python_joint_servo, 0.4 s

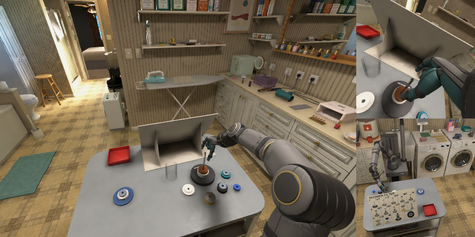R joints 65 27 49 95 15 38 -27, 540 -106 1021, 0 34 -94, 100 -1 -1, 45, tips 13 0 104, 12 78 105, 5 36 62. Torso joints 541. Base. Camera 27 139 1537, 84 -19 -51, -22 -98 0
arm.servo_j([1.136, 0.478, 0.862, 1.665, 0.258, 0.661, -0.467])
arm.gripper.move(0.045)
arm.move_thumb(0.013, 0.000, 0.104)
arm.move_index(0.012, 0.078, 0.105)
arm.move_middle(0.005, 0.036, 0.062)
torso.move(0.541)
base.move(0.000, 0.000, 0.000)

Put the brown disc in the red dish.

arm.servo_j([1.104, 0.641, 0.820, 1.761, 0.229, 0.449, -0.566])
arm.gripper.move(0.036)
arm.move_thumb(0.013, 0.005, 0.104)
arm.move_index(0.012, 0.073, 0.105)
arm.move_middle(0.005, 0.036, 0.061)
